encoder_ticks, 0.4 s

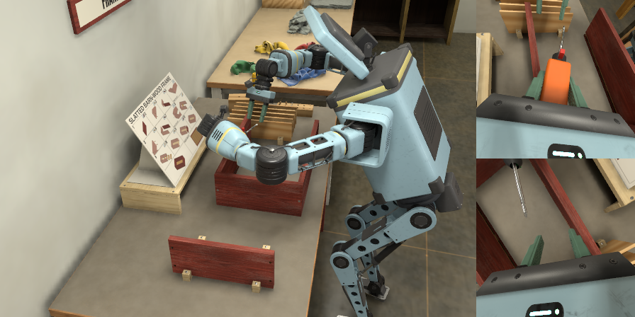R joints 122 18 -84 89 96 -72 -10, 538 36 183, 7 42 -91, 99 -16 0, 50. L joints 119 59 -87 88 -43 75 -76, 528 234 189, -12 -76 -64, -99 16 -1, 42. Torso joints 368. Base. Camera -171 1618 1117, 38 -75 -55, -90 -43 -3
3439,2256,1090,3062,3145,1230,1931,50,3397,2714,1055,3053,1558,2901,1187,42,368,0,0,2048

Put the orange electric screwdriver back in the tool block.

3438,2260,1091,3063,3146,1230,1928,50,3398,2711,1055,3054,1557,2899,1191,32,368,0,-14,2020
